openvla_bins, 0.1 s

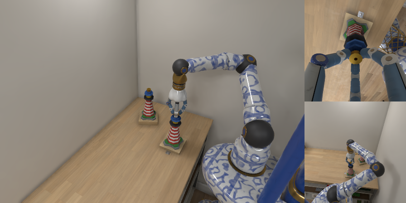R 122 58 1027, -1 83 56, 78 36 -51, 22, tips 0 -18 147, 17 10 147, -16 9 147. Base. Camera 843, 2 -83 -56

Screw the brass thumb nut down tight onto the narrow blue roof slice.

129 128 128 127 159 149 10 128 133 126 122 125 125 133 125 125 128 128 128
